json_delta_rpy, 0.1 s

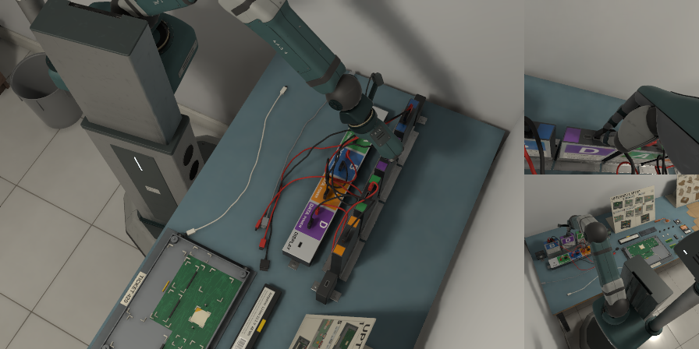R -19 -652 181, 27 -6 -96, -51 -85 -9, 0, tips 12 38 124, 16 55 126, 7 45 63. Base. Camera -722 -698 1431, 39 22 -89, 35 -93 -7

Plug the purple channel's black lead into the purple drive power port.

{"arm": {"position": {"x": -0.6, "y": 0.1, "z": -0.1}, "rotation": {"roll": 0.1, "pitch": 0.6, "yaw": 0.4}, "index": {"index_x": 0.0, "index_y": -1.1, "index_z": 0.0}}}
